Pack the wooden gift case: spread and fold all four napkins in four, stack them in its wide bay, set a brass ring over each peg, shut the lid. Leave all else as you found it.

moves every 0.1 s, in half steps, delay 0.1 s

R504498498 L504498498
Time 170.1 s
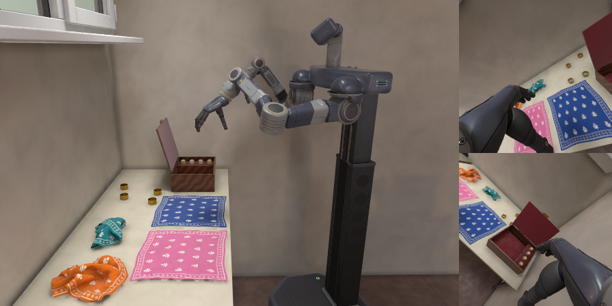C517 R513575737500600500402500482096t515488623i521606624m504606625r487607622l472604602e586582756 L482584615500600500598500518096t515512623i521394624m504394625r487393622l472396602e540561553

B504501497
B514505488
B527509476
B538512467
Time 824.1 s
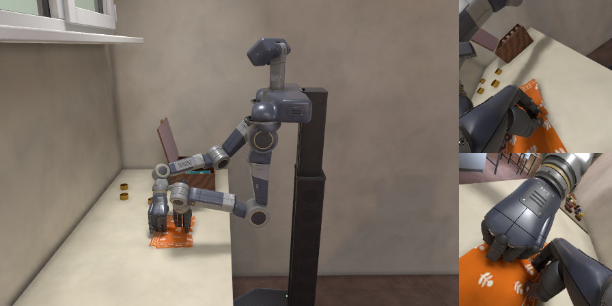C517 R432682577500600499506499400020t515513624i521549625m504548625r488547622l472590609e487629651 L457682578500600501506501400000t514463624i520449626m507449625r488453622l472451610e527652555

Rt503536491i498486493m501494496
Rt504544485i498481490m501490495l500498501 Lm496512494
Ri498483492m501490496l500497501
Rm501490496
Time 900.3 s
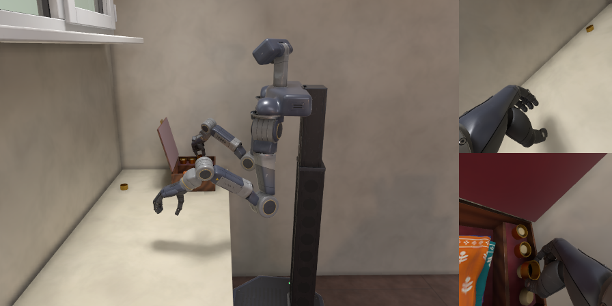C517 R457657749517597519424500565022t515521625i515570625m506545563r489543556l478541551e530649700 L442653561483598503597518485050t515485625i521421625m504421625r487420621l472418609e536652572

R502512499
R502512499
R502510499
R502508499
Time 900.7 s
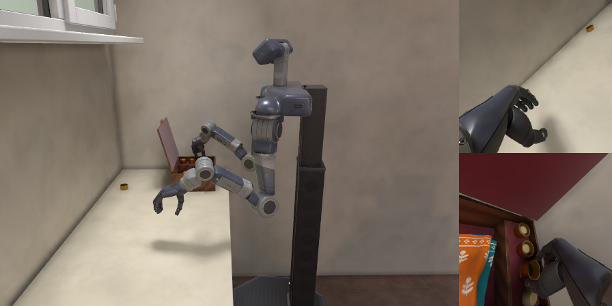C517 R457660749517597519424500565022t515521625i515570625m506545563r489543556l478541551e532649699 L442653561483598503597518485050t515485625i521421625m504421625r487420621l472418609e536652572

R503504501
hold
hold
R502498499
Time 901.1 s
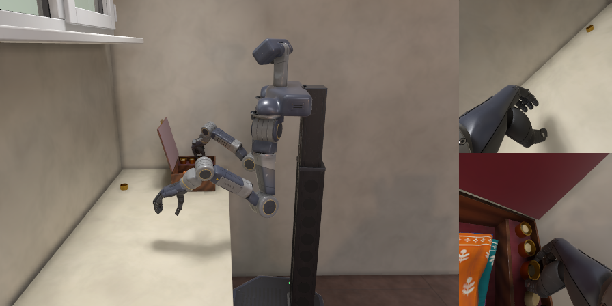C517 R457661749517597519424500565022t515521625i515570625m506545563r489543556l478541551e532649699 L442653561483598503597518485050t515485625i521421625m504421625r487420621l472418609e536652572

hold
Rt500512498i502489498
Rt500504499i501496499
Rt500499500i500501500
Rt500498500i499502500
Rt500497500i499503500
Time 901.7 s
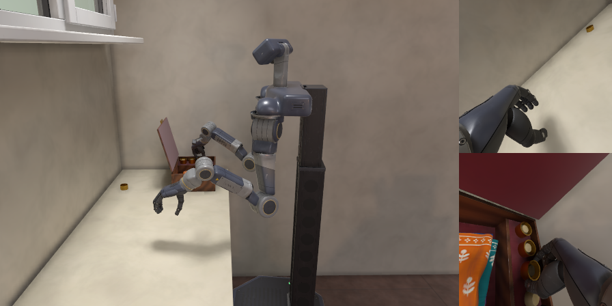C517 R457661749517597519424500565024t515519625i515572626m506545563r489543556l478541551e532649699 L442653561483598503597518485050t515485625i521421625m504421625r487420621l472418609e536652572

Rt500496500i500504500
Ri500505500m500499505r500500503l500500503
Rt500499500i500503500m500499506r500499504l500499503
Rm500500506r500498507l501497504
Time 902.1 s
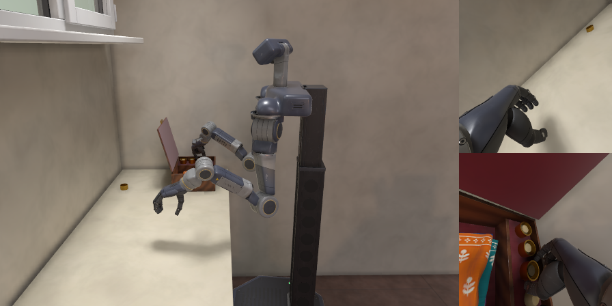C517 R457661749517597519424500565030t515516625i515577626m506544566r490542558l478541553e532649699 L442653561482598503597518485050t515485625i521421625m504421625r487420621l472418609e536652572

Rm500500506r500499504l501498505
Rt500501500m500500505r500501504l500500503
Rm500499504r500500502l500500503
Rr500500502
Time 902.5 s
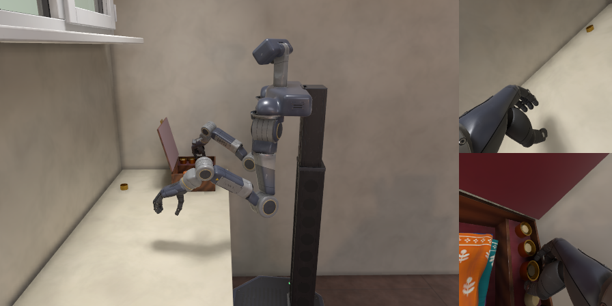C517 R457661749517597519424500565028t515517624i515577626m506543574r490541565l478539559e532649699 L442653561483598503597518485050t515485625i521421625m504421625r487420621l472418609e536652572

Rm500500501
Rm500500501r500499501l501500501
Rr500499501
hold
Rr500500501
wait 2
R502494499
R502490499
R502484499
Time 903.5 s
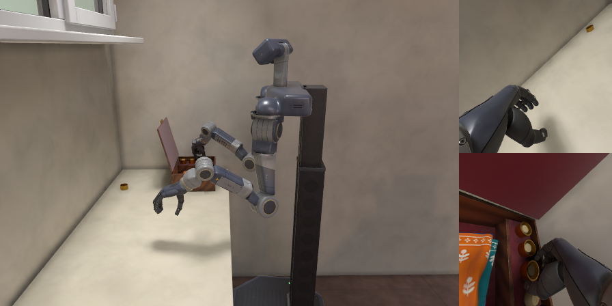C517 R457660749517597519424500565028t515517624i515577626m506543574r490540566l479539559e532649699 L442653561482598503597518485050t515485625i521421625m504421625r487420621l472418609e536652572

R502478499
R501474497
R502472495
R502472490
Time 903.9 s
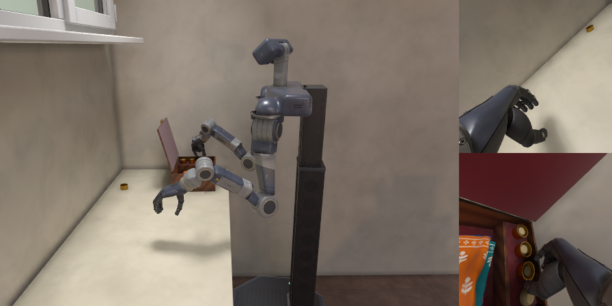C517 R457656749517597519424500565028t515517624i515577626m506543574r490540566l479539559e529648701 L442653561482598503597518485050t515485625i521421625m504421625r487420621l472418609e536652572

R500476484
R498480479502498499500
R498482476
R499486478502498499500
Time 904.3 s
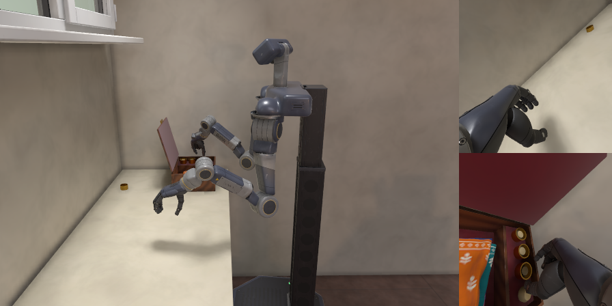C517 R457651745517596520423500564028t515517625i515577626m506543574r490540566l479539559e527648701 L442653561482598503597518485050t515485625i521421625m504421625r487420621l472418609e536652572

R499490480
R499494485
R501496488
hold
